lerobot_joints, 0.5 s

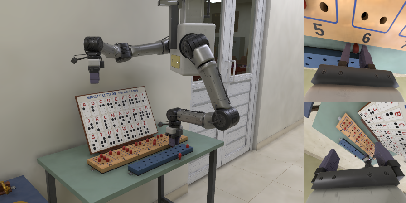R joints 81 -15 -73 56 72 -101 68, 540 177 396, 0 0 -100, 0 -100 0, 94. L joints -22 25 -51 120 -3 -87 0, 109 105 7, 0 0 -100, -82 -57 0, 26. Torso joints 509. Base. Camera 457 1499 581, -15 -96 -22, -99 15 1
{"right_j1.pos": 81.3, "right_j2.pos": -14.9, "right_j3.pos": -72.6, "right_j4.pos": 56.1, "right_j5.pos": 71.7, "right_j6.pos": -101.2, "right_j7.pos": 67.9, "right_grip.pos": 100, "left_j1.pos": -21.9, "left_j2.pos": 25.3, "left_j3.pos": -51.3, "left_j4.pos": 119.7, "left_j5.pos": -2.5, "left_j6.pos": -86.8, "left_j7.pos": 0.3, "left_grip.pos": 28, "t1.pos": 508.5, "forward.pos": 0.0, "left.pos": 0.0, "turn_left.pos": 0.0}

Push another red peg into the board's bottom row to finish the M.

{"right_j1.pos": 81.3, "right_j2.pos": -14.9, "right_j3.pos": -72.6, "right_j4.pos": 56.1, "right_j5.pos": 71.7, "right_j6.pos": -101.2, "right_j7.pos": 67.9, "right_grip.pos": 100, "left_j1.pos": -21.8, "left_j2.pos": 25.2, "left_j3.pos": -51.3, "left_j4.pos": 119.6, "left_j5.pos": -2.5, "left_j6.pos": -86.8, "left_j7.pos": 0.3, "left_grip.pos": 0, "t1.pos": 508.5, "forward.pos": -0.1, "left.pos": 0.0, "turn_left.pos": 0.0}
